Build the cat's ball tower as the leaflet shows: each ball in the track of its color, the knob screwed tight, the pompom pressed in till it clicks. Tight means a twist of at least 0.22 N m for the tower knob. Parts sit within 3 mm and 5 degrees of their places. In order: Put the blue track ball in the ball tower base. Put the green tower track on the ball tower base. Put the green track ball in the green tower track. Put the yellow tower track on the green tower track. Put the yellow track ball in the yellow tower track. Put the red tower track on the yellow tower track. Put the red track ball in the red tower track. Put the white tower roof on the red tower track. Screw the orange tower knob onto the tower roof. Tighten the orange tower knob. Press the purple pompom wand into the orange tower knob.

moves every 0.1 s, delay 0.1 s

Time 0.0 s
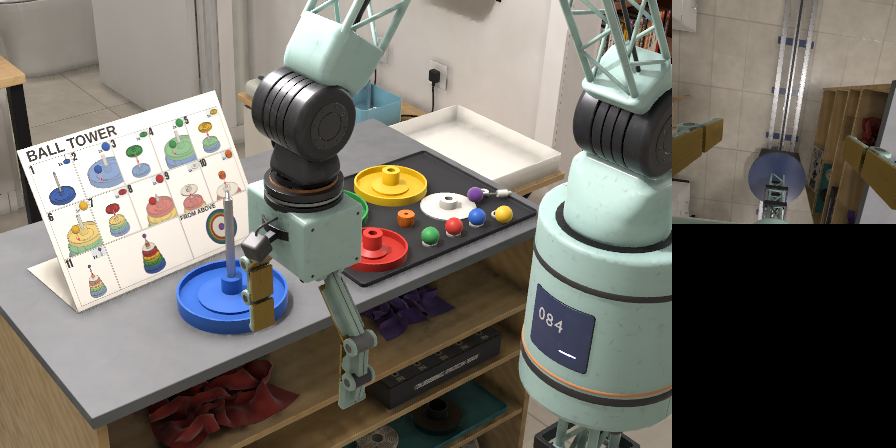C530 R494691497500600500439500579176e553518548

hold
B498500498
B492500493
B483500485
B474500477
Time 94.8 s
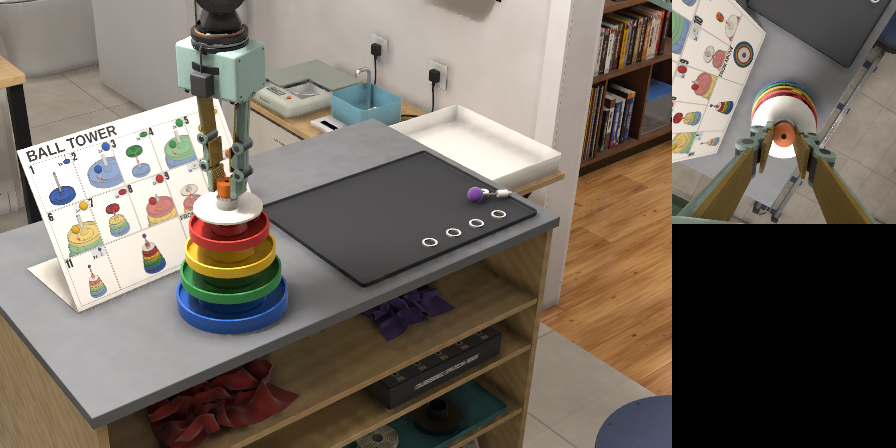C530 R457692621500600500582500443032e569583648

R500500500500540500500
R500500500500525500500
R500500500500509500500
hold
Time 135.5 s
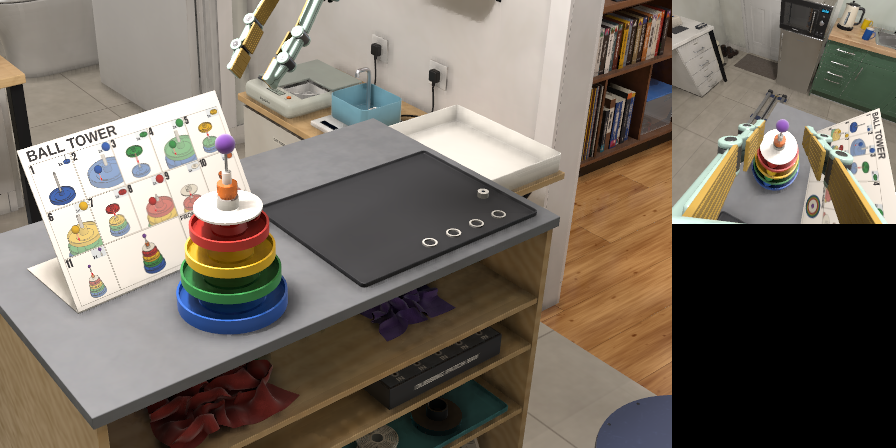C530 R470648640457568441419500559064e607530686

hold
hold
hold
hold
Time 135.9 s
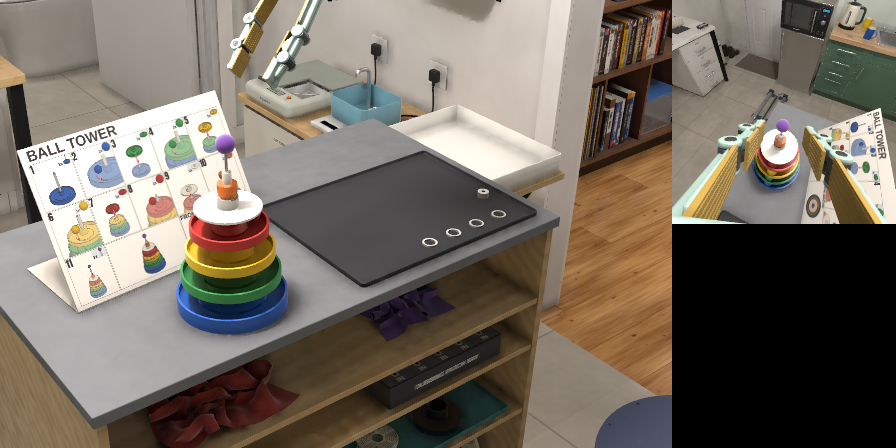C530 R470649639458568440419500558064e607530686

hold
hold
hold
hold
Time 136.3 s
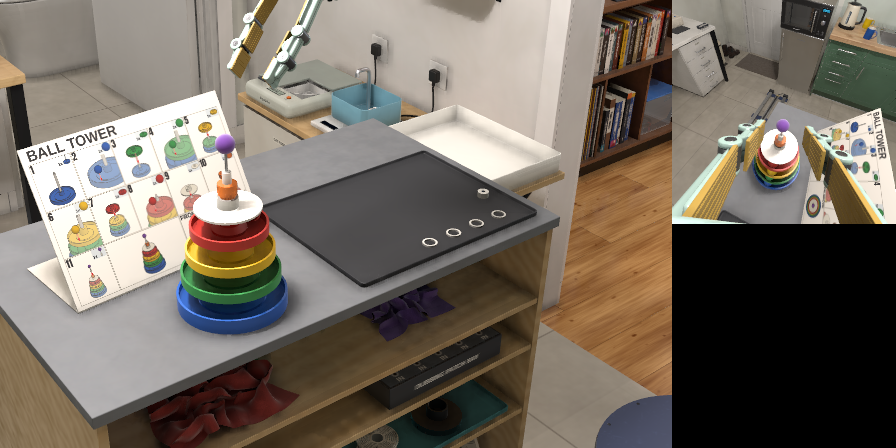C530 R470649639458568440419500558064e607530686

hold
hold
hold
hold
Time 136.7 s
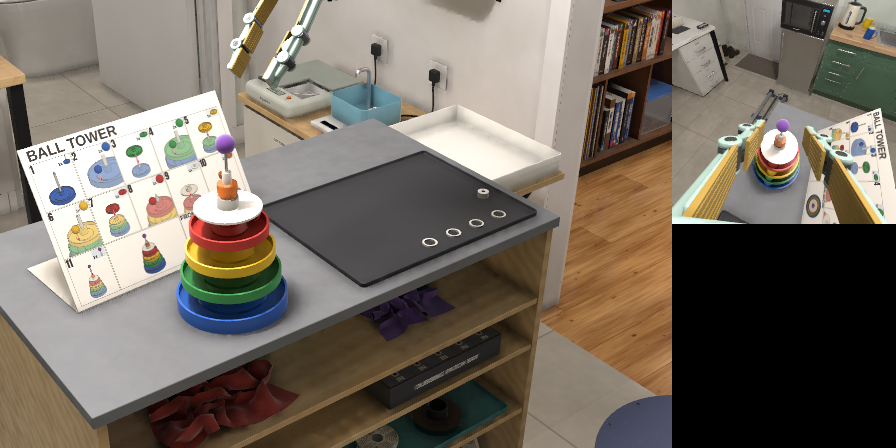C530 R470649639458568440419500558064e607530686

done
